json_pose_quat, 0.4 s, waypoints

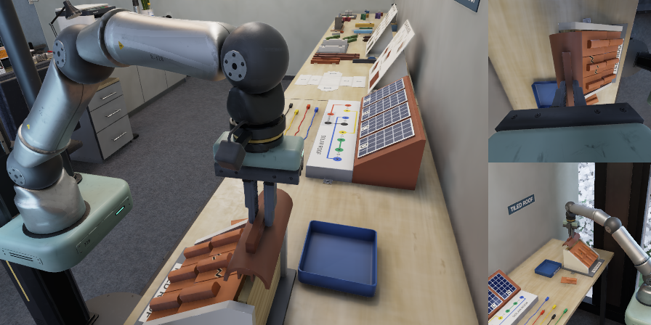R 651 -138 228, 0 0 -100, -100 -4 0, 12. Camera 771 -515 542, -30 81 -49, 95 32 -6
{"arm": {"position": [0.651, -0.138, 0.228], "rotation": [0.001, -0.721, 0.693, 0.000], "gripper": 0.012}}

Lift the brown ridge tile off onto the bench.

{"arm": {"position": [0.658, -0.008, 0.238], "rotation": [0.000, -0.862, 0.508, -0.001], "gripper": 0.000}}
